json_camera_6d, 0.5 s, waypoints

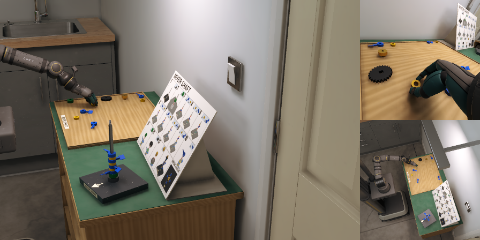R -379 -73 2123, 31 65 70, 79 24 -57, 12, tips 13 21 105, 13 55 106, 5 36 62. Base. Camera 760, 0 -93 -38
{"arm": {"position": [-0.379, -0.073, 2.123], "rotation": [0.534, -0.724, 0.437, 0.786, 0.236, -0.571], "gripper": 0.012, "thumb": [0.013, 0.021, 0.105], "index": [0.013, 0.055, 0.106], "middle": [0.005, 0.036, 0.062]}, "base": [0.000, 0.000, 0.000]}

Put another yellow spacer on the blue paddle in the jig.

{"arm": {"position": [-0.378, -0.076, 2.121], "rotation": [0.535, -0.722, 0.438, 0.786, 0.235, -0.572], "gripper": 0.000, "thumb": [0.014, 0.029, 0.103], "index": [0.014, 0.047, 0.104], "middle": [0.005, 0.036, 0.060]}, "base": [0.000, 0.000, 0.000]}
